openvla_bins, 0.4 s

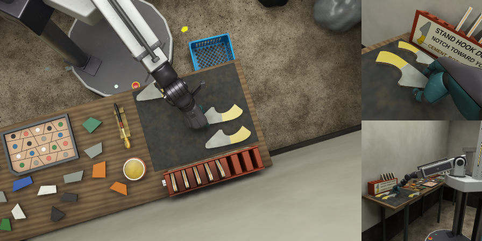R 91 -15 1334, 26 -3 97, 39 92 -7, 20, tips 18 29 121, 15 91 122, 7 36 87, -8 32 78, -18 32 70. Base. Camera 2144, 0 -9 -100

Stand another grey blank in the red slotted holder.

128 128 129 128 128 128 39 126 128 129 128 116 129 128 128 128 128 128 128 128 128 128 128 128 128
